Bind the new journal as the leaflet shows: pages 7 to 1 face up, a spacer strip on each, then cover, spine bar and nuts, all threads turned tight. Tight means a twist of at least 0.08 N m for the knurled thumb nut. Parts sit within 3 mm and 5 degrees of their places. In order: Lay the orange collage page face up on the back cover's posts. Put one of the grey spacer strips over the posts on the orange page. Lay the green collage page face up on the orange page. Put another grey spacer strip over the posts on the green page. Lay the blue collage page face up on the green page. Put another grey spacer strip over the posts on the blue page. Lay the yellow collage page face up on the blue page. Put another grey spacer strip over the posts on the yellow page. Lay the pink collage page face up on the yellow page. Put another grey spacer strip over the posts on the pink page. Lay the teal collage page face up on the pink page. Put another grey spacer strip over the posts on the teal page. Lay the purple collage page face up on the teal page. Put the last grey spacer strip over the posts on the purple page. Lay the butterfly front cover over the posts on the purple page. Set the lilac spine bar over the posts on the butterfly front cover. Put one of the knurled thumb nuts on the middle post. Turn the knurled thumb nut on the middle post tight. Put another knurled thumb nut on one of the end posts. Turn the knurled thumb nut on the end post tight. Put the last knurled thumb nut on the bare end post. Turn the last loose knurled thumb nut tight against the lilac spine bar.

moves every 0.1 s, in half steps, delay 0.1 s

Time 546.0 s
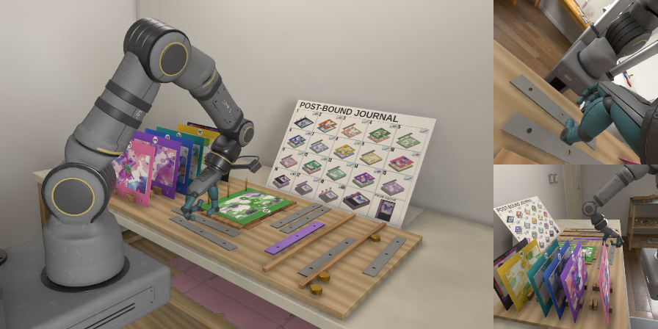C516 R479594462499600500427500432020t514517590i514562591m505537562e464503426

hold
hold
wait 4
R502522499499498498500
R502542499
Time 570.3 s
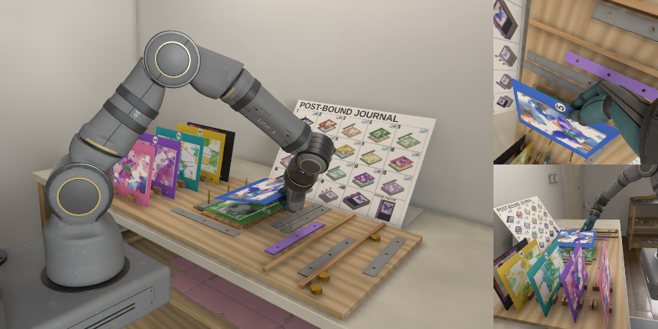C516 R525582479462521590518597485000t514536604i518543605m507544604e469506426

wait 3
R481500515502502503500
R462502529502504506500
R449502540503504508500
R448504538503504508500
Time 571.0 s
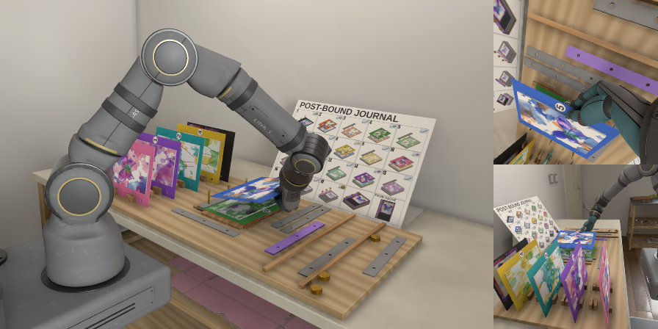C516 R521583481463520591516598485000t514536604i518543605m507544604e468506426

R460504530
R469504522
R483504514499500503500
R491504508
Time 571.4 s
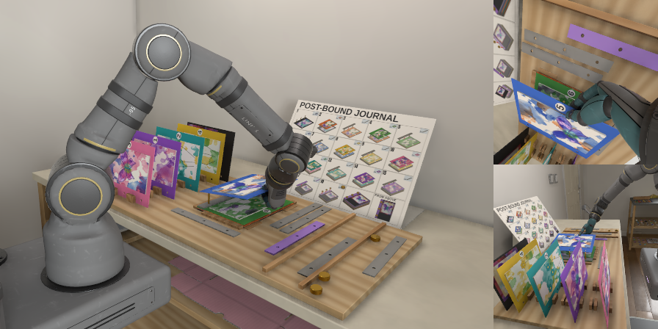C516 R515583486464518592513598486000t514536604i518543605m507544604e465504427

R498508504
R498510501
R498512501
R498510501
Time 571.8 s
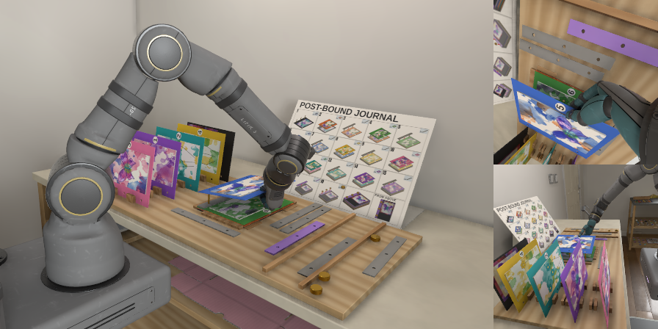C516 R514585487464518591513598486000t514536604i518543605m507544604e465504427

R498508501
R500506500
hold
hold
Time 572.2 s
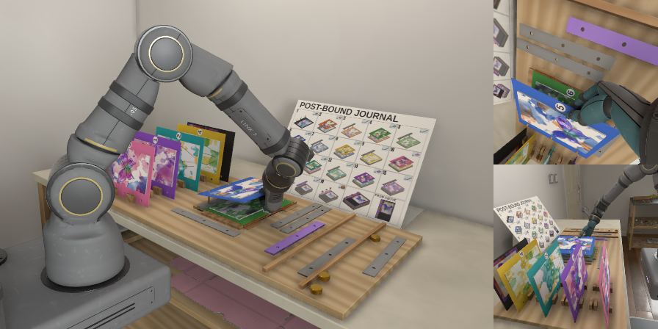C516 R514586487464518591513598486000t514536604i518543605m507544604e465504427

hold
hold
R501508502497500495500
R499516503495500492500
R499518503494500490500
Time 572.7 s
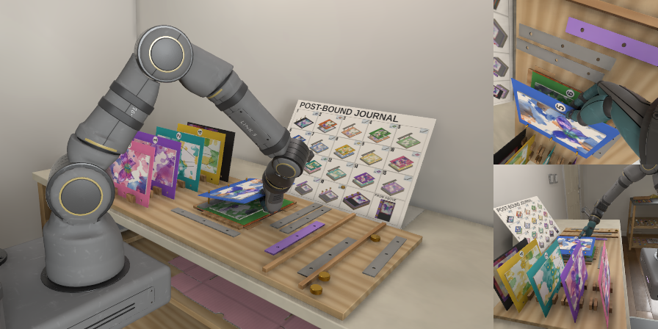C516 R514586487464519591513598485000t514536604i518543605m507544604e465504428

R498516501492500491500
R498512501
hold
R500502500499500498500
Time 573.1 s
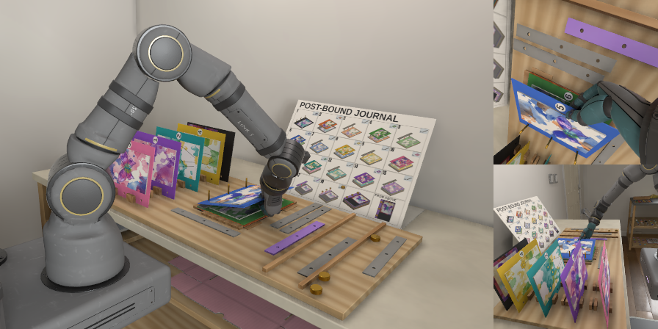C516 R513589487465524590518597481000t514536604i518543605m507544604e465504428

hold
hold
Rt504526487i498482491m498492496
Rt501509497i499494498m499497499
Rt500499500i500501500m500501500
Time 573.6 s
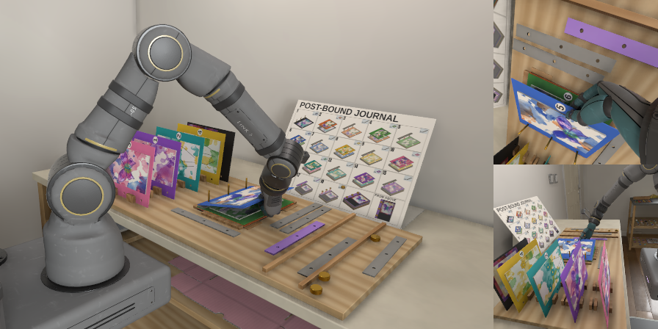C516 R513590487465525590519596481000t514536604i518543605m507544604e465504428

Ri500501500m500501500
Rt500499500i500502500m501502500
Rt500499500i500502500m501502500
Rt500494500i500507500m500506500
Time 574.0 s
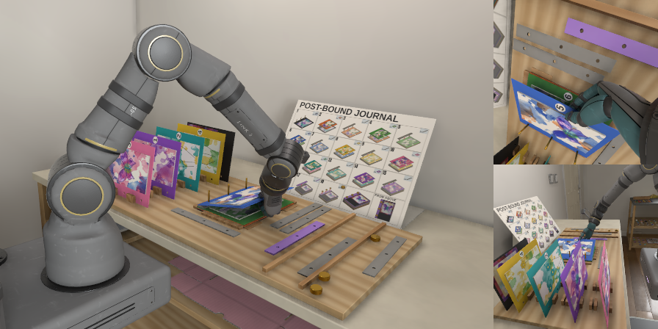C516 R513590487465525590519596481001t514533605i518546606m508546605e465504428

Rm498505500
Rt499495500i500504500m497503501
Rt499498500
R502500499m498500500
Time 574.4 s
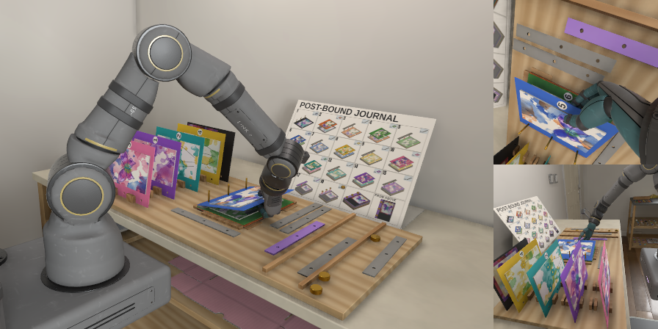C516 R513590487465525590519596481012t513527605i518552606m506552605e465504428

R508500495
R516500488m499500500e511504491
R523500480m499500500
R525498479
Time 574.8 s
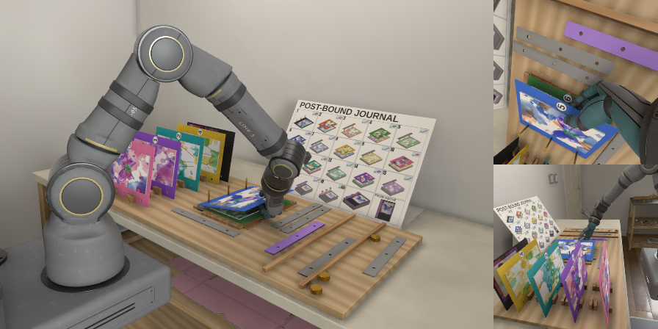C516 R514590487465525590519596481012t513527605i518552606m504552605e465504428

R524484478
R521466477
R518440472
R513426472
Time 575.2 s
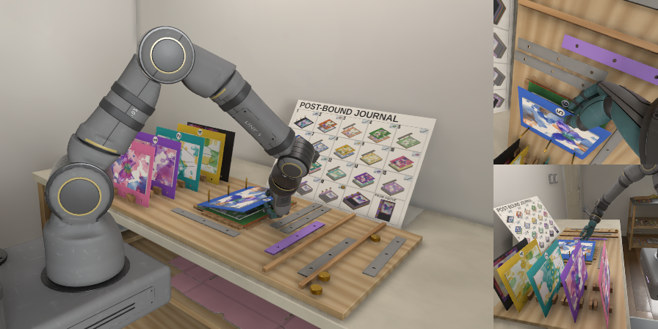C516 R518587482465525590519596481012t513527605i518552606m503552605e466505426

R509440480
R504464488
hold
hold
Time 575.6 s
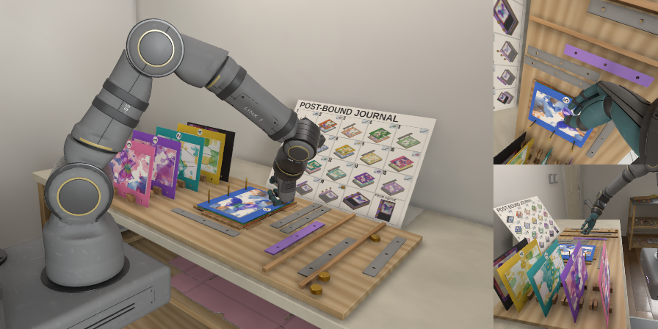C516 R520578479465525590519596481012t513527605i518552606m503552605e463502424

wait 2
R501500502t500499500i500502500
Rt500491502i499511502m500494495
Rt500478502i497524502m501484479
Rt500469499i496531498m502485467
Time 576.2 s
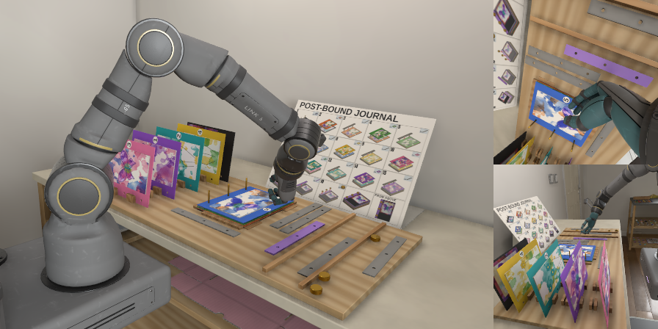C516 R520578479465525590519596481015t512525605i518555606m503550604e463502424

Rt501471497i496525496m501492468
Rt500482496m501500479
Rt500491498m500501490
hold
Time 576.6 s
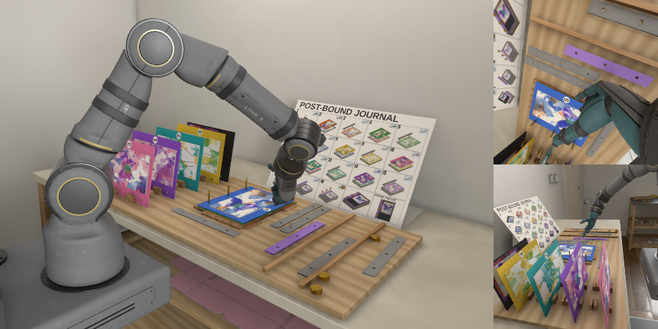C516 R520578479465525590519596481055t513493604i514586605m505536567e463502424

Rm500500498
hold
R519502488490496492500t500509500i499495501
R550506470474490481500t500512497i499490498
R581510453457486470500t500512493i500489494
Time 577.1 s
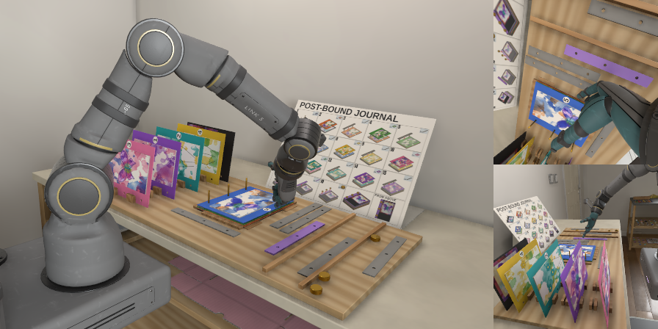C516 R520578479465526590520596480057t513492604i513587604m505536562e463502424

R601510442448482464500t500512488i500488487
R606512439444480460500t500511490i500489489
R608512438441480460500t501511493i501490493
R608514438441480460500t500502499i500499500
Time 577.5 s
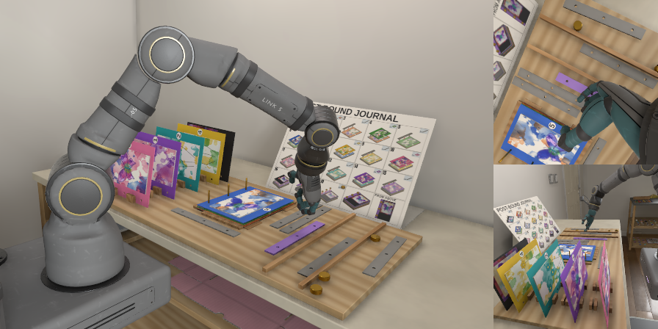C516 R532580472463549579535586463034t513507595i513571596m505536562e467505427

R608514438441480460500t501510498i502490497m500500498
R606516439442480459500t500503499i500498499m500501500
R606516439441480457500t500508497i501491496m500500499
R604516440441478457500t500497500i500501501m500500501
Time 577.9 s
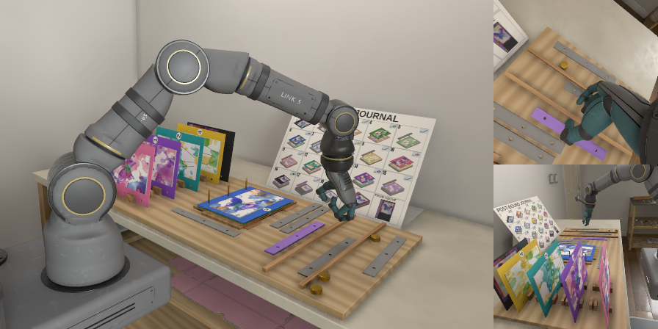C516 R551584459471581551559557443019t514517591i514561591m505537561e473511433

R604516440440478458500t500499500i500497500
R601528442442480459500t500497501i499503502
R594548447446482461500
R574554460457484470500
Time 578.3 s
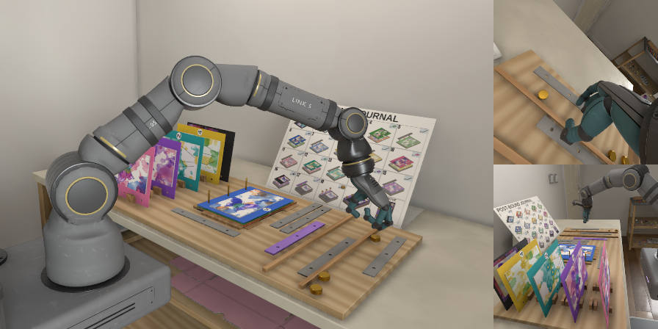C516 R568587448487597519575522438018t513517590i514560591m505537562e478518439

R546540475474490481500i500501500
R523520488486494490500
hold
hold
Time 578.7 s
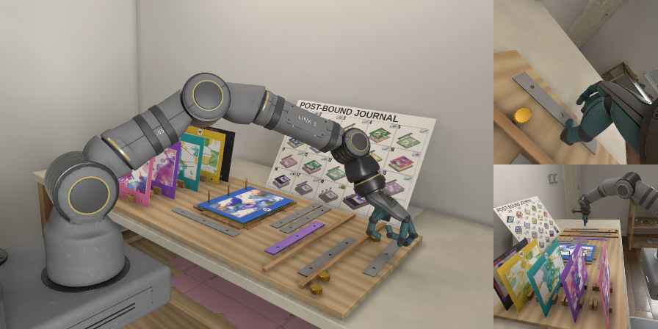C516 R578594443499600501581501441020t513516591i514562592m505537562e481525443

hold
hold
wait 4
R498520504500502500500
R495540508
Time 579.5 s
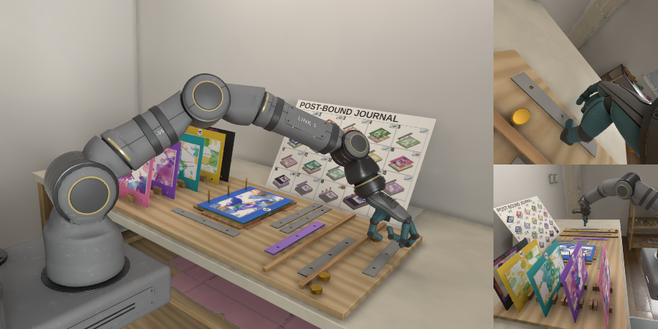C516 R579595442500600500581500442020t513516591i514562592m505537562e481525443

R495548508
R499538506502502499500
R498524501
hold
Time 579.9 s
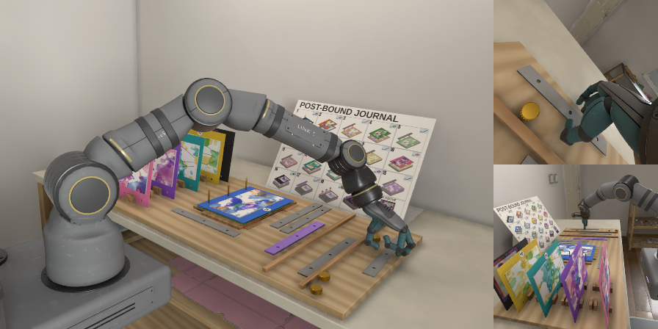C516 R578601443500600500581500441020t513516591i514562592m505537562e482528445

R500504500
hold
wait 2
Rt500503500i500497500
Rt501508500i501492500
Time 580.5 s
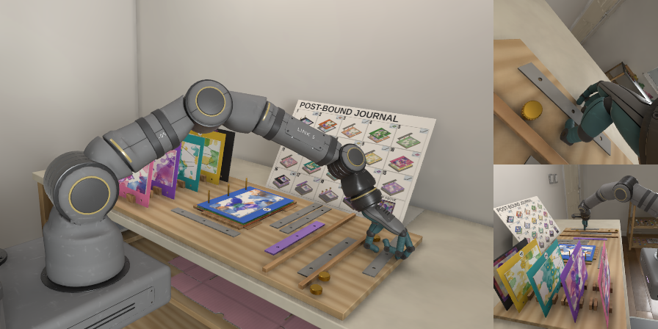C516 R578602443501600500580500440020t513516591i514562591m505537562e482528445

Rt501506500i500498500
Rt501508498i501493498m500500498
Rt501513494i502487494m500500497
Rt502517492i504482491
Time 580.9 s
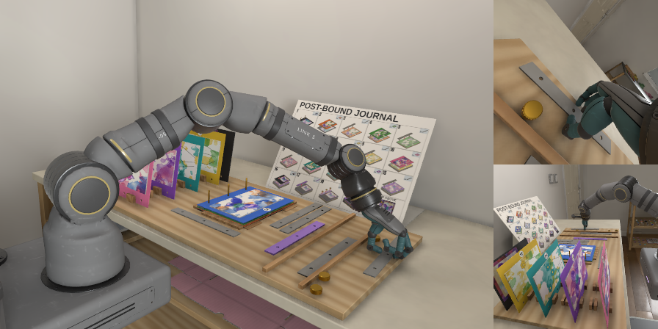C516 R578602443500600500580500440010t514524590i514557591m505537561e482528445

Ri503483491m500500497
Rt502519491i504482491
Ri503482490m500500497
hold
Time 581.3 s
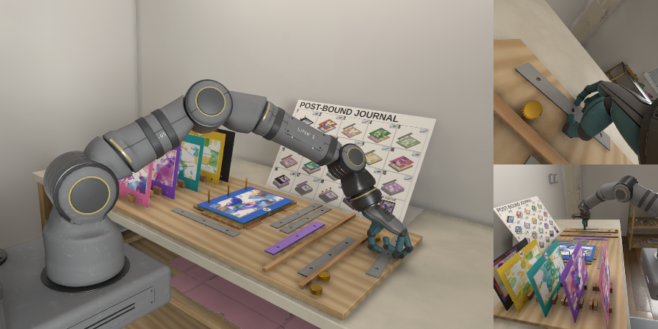C516 R578602443501600501580500440009t514524591i515556591m505537558e482528445

Rt503519490m500500497
hold
hold
Rt503519489m499495501
hold
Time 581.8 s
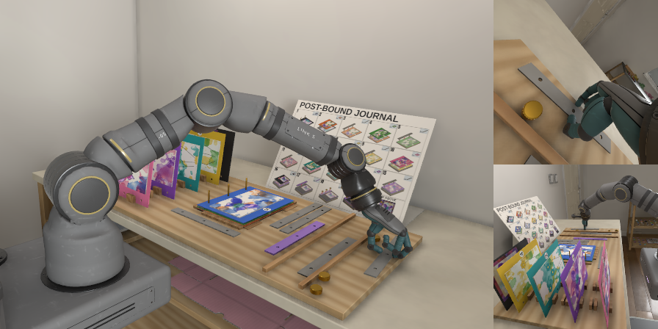C516 R578602443500600501580500440009t514524591i514556591m505536555e482528445

hold
hold
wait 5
R500494500
R500484500
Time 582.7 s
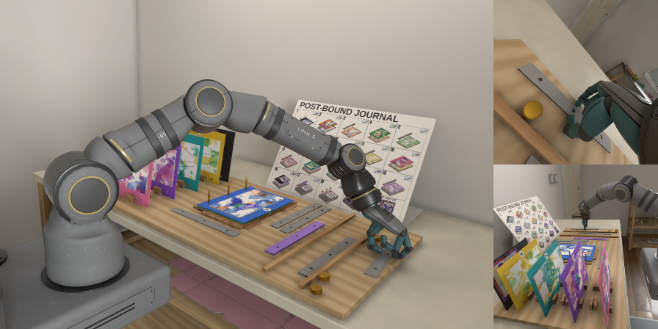C516 R578602443500600501580500441007t514524591i514556591m504532556e482528445

R500470500
R500456500
R500436500
R500422500
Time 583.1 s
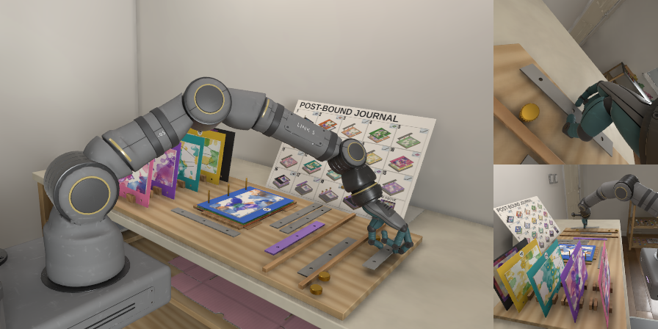C516 R578598444501600501580500440007t515524591i514556591m504532556e481527444

R502434499
hold
hold
R500494500
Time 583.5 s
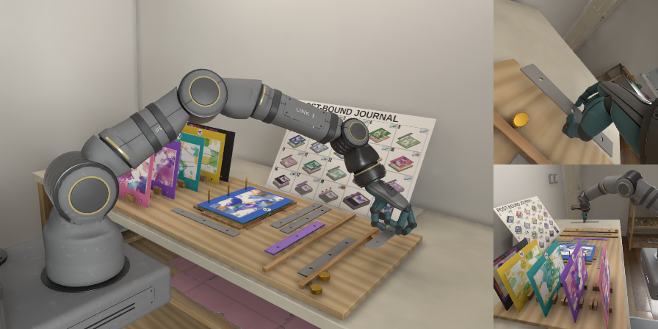C516 R578589443501600501580500440007t515524591i514556591m504532556e480523443

hold
hold
hold
R473496524498480501500
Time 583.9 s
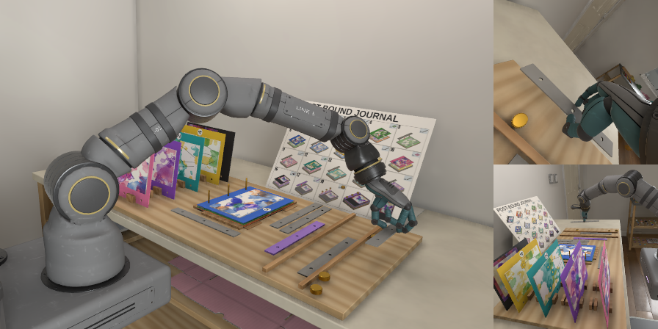C516 R578588443500600500580500440007t515524591i514556591m504532556e480523443

R443492548498458501500
R422490567500442500500
R417490570501436502500
R419490566501434502500
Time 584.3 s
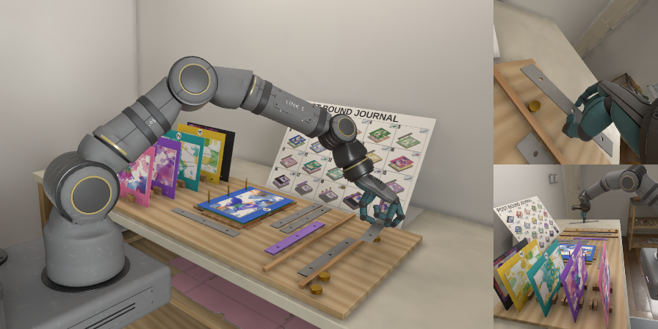C516 R572587449500600500589500455007t515524591i515556591m504532556e473516443

R424490563501434502500
R427490561501434502500
R432492558501434502500
R436492555499434503500
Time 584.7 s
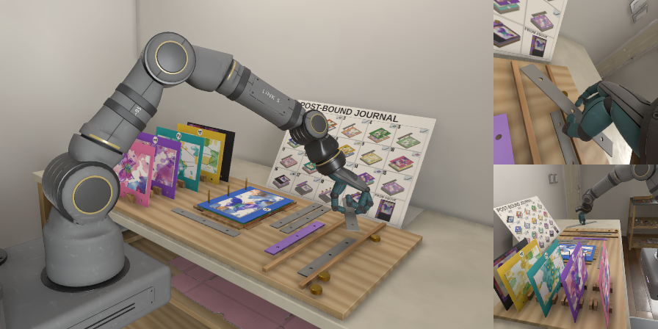C516 R559585460500600500599500490007t515524591i515556591m504532556e464507438

R439492553501434502500
R440492551501434502500
R441492549501434502500
R445492547501432502500
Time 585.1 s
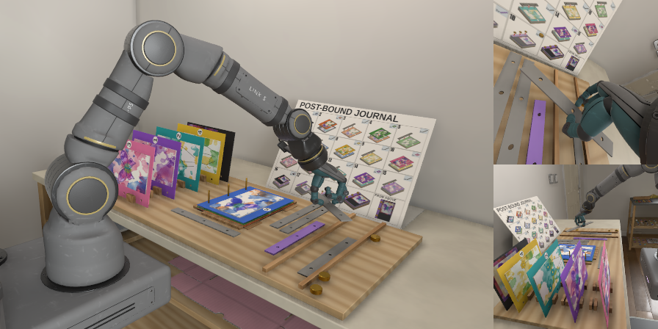C516 R549584468499600500596501526007t515524591i515556591m504532556e460502430

R446494546501432502500
R448494545501434502500
R448494545502434503500
R450496544500434504500
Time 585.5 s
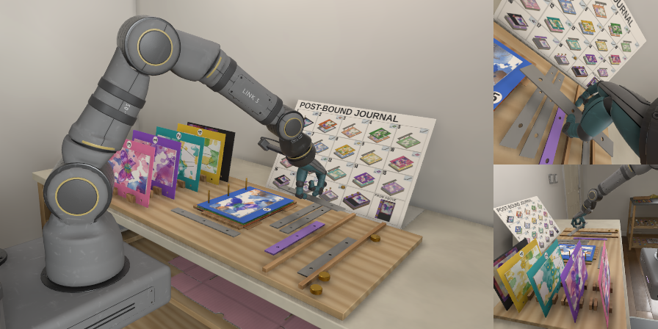C516 R541584475499600499583502556007t515524591i515556591m504532556e460501424

R453496542500432504500
R455496541502432503500
R455494541502432503500
R455494541502434503500
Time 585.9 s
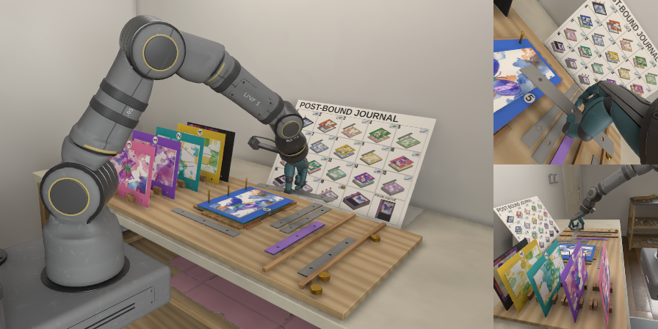C516 R532583483497600498553503585007t515524591i515556591m504532556e463502420

R454496539501434502500
R456496538501434502500e538524490
R456496538501434502500e540528496
R456496538500434504500
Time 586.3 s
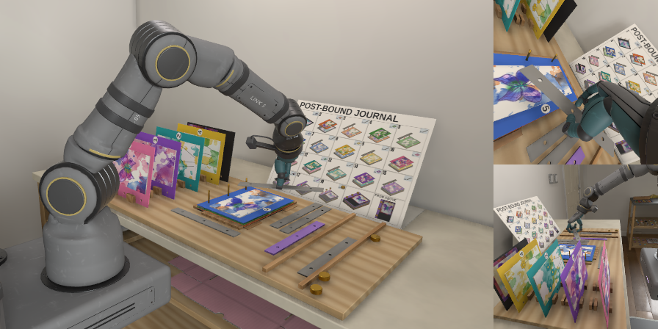C516 R524582489497600498519503598007t515524591i515556591m504532556e468505418

R456496538500434504500
R456496538500434504500
R456498538501434502500
R454498539501434502500
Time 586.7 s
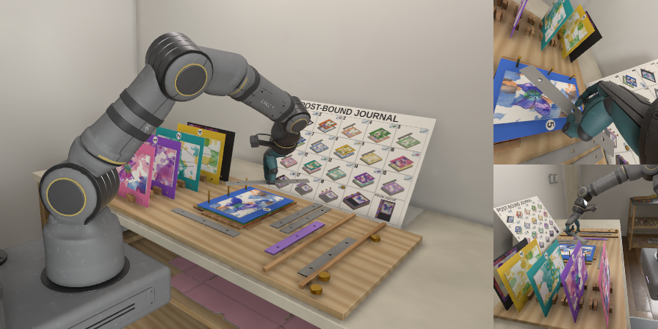C516 R517582495496600496482503598007t515524591i515556591m504532556e474509419

R456498538501434502500
R456496538499434503500
R456500538499434503500
R457522537499438503500
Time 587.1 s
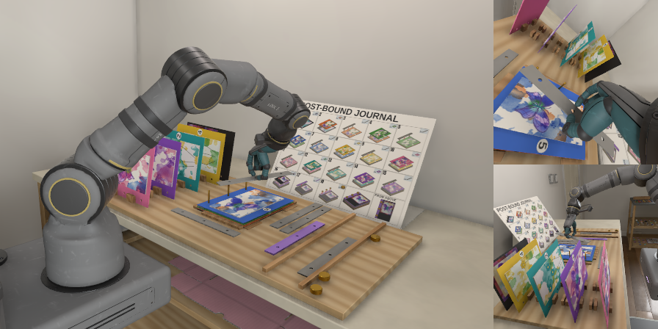C516 R510581502497600496447502585007t515524591i515556591m504532556e480515424

R461542532499444503500
R474542522501462502500
hold
R495510503500492500500
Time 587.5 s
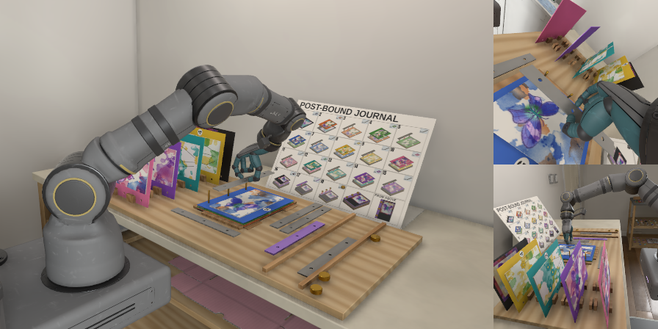C516 R504585506497600494425502566007t515524591i515556591m504532556e484522432

R498502501
hold
hold
hold
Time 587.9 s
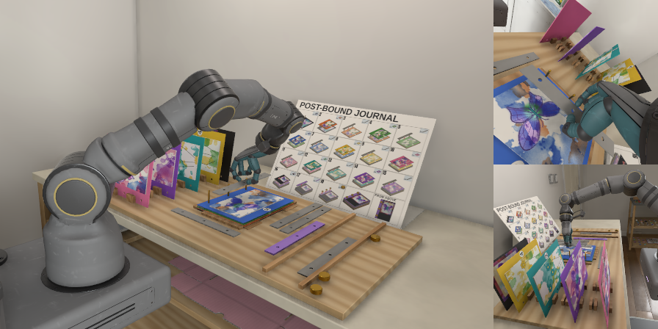C516 R503587507497600494421501561007t515524591i515556591m504532556e484523433

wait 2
R473502513499500503500
R450506525499500506500
R441508531499498506500
R452508529
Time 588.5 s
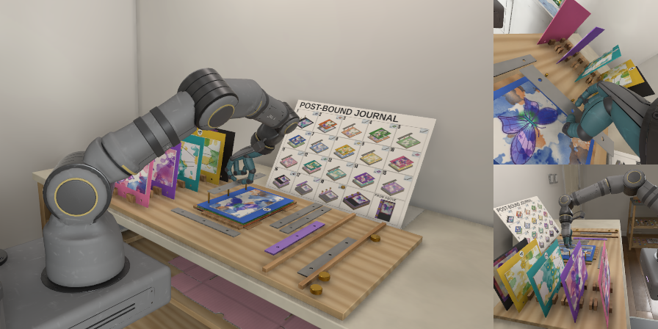C516 R498588510496600494421500561007t515524591i515556591m504532556e484523433

R470506517
R485504510
R495506503
R498508501
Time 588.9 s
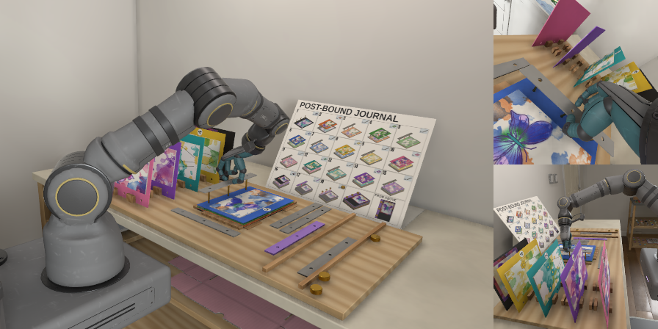C516 R493589513495600494421500561007t515524591i515556591m504532556e483523435

R498508501
R497506502
R498504501
R500504500
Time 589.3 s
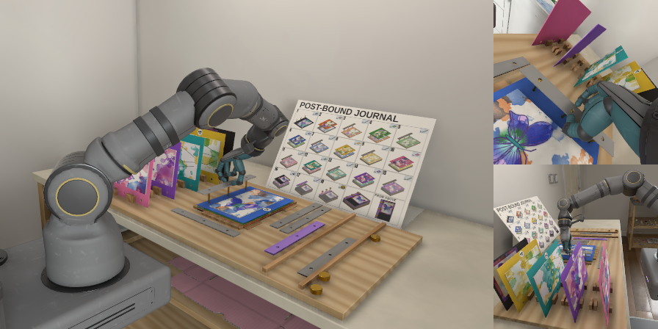C516 R493590513495600494421500561007t515524591i515556591m504532556e483523435

hold
R502502499
hold
hold
hold
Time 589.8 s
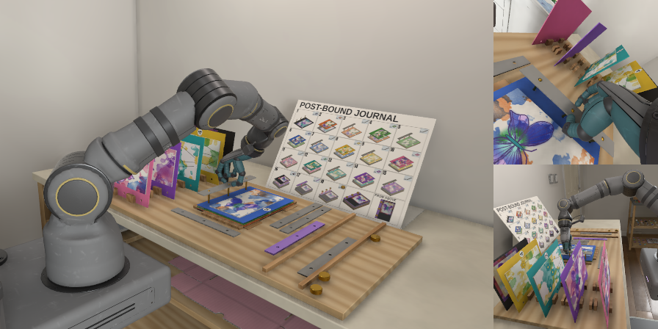C516 R493591513495600494421500561007t515524591i515556591m504532556e483523435

R502510499
R500520500
R500528500
R500530500
R502526499
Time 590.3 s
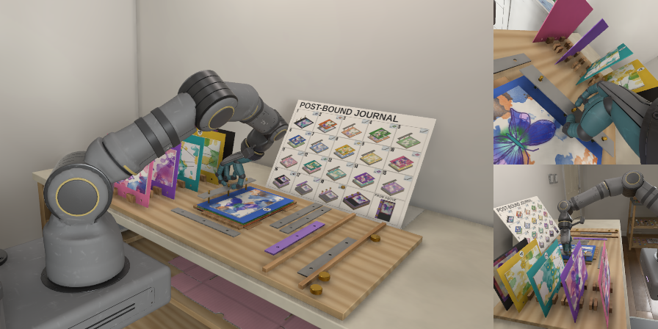C516 R493593513495600494421500561007t515524591i515556591m504532556e484524436

R502520499
R500514500
hold
hold
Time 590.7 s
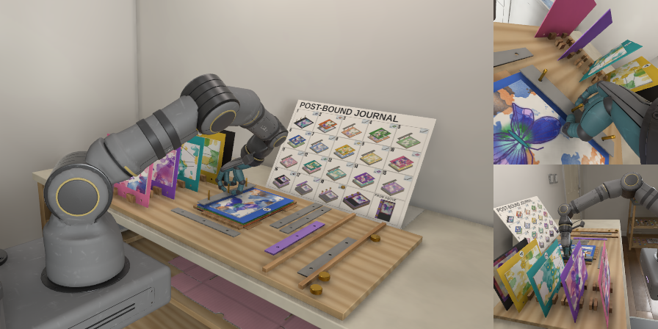C516 R493597513495600494421500561007t515524591i515556591m504532556e485526436

hold
hold
Rt501510495i502490496
Rt500501500i500499500
Rt500499500i500501500
